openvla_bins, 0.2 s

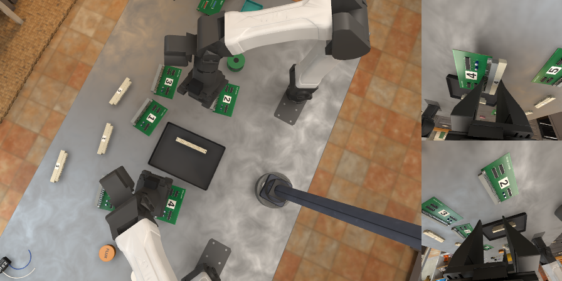R -5 -140 809, -12 47 87, 86 49 -15, 43. L -149 164 797, 13 -13 98, -95 -30 8, 29. Camera 866, 0 -15 -99

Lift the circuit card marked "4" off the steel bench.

115 135 111 109 143 173 162 130 108 120 138 144 85 90
